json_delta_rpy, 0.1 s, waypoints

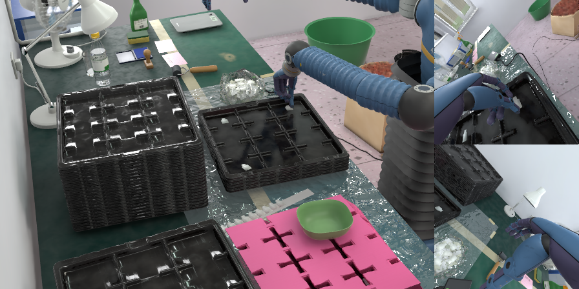R 751 -361 1123, 0 0 -100, 100 0 0, 116, tips 15 -27 139, 23 111 142, 6 111 142, -11 112 137. L 641 -52 854, -1 8 -100, -13 99 8, 0, tips 20 -34 144, 23 -72 142, 5 -24 101, -8 -21 90. Camera 1358 1659 1919, -21 -81 -55, -95 29 -6

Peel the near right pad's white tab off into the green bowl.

{"right": {"rotation": {"roll": 0.0, "pitch": -0.1, "yaw": 0.0}}, "left": {"position": {"x": -0.1, "y": -1.4, "z": -12.1}, "rotation": {"roll": -0.1, "pitch": 0.1, "yaw": 0.5}, "thumb": {"thumb_x": -0.1, "thumb_y": -0.1, "thumb_z": 0.0}, "middle": {"middle_x": 0.4, "middle_y": -0.2, "middle_z": -0.7}, "ring": {"ring_x": 0.1, "ring_y": 0.2, "ring_z": 1.0}}}
